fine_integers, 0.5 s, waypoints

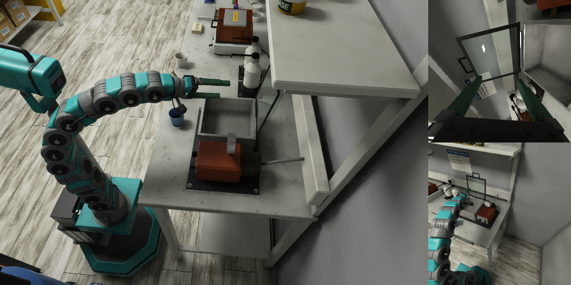R 559 220 1112, 91 33 -26, -36 28 -89, 80. Camera 584 -464 1715, -4 60 -80, 100 9 1
55874,21972,111232,-12988,13562,-5747,8000

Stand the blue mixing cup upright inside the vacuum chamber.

44409,22537,103080,-12994,18214,-540,8000
